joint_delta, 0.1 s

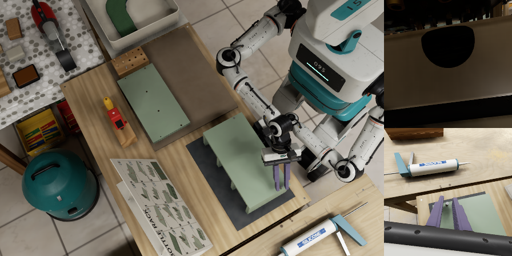R joints 90 3 -90 88 72 -59 -147, 485 188 147, 31 49 -81, 84 -53 0, 22. L joints 41 16 -100 102 -53 -83 100, 488 -38 58, 98 -21 0, 21 98 0, 16. Torso joints 330. Base. Camera 937 314 1628, -22 -32 -92, -75 66 -5

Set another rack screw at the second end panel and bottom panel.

R500500500501499500502500 L501501500502499500499484
